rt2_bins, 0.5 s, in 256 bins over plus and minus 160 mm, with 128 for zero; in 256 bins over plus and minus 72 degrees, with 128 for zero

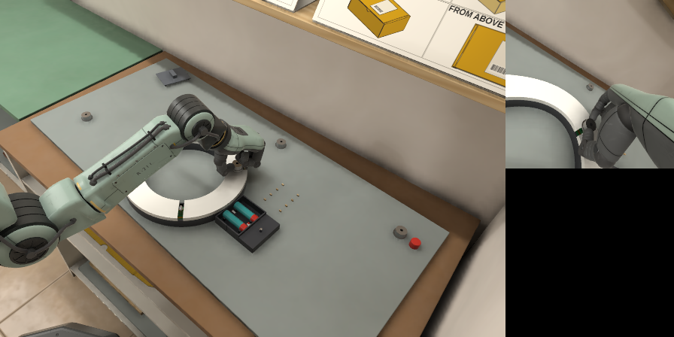R 661 -88 810, 3 -1 -100, 99 -16 3, 9, tips 23 36 128, 24 75 130, 8 54 76, -14 52 68. Base. Camera 168 -549 1510, 53 45 -72, 68 -73 5

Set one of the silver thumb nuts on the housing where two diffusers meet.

0 127 128 128 128 128 64 255 128 128 128 128 128 128 128 128 128 128 128 128 128 128 128
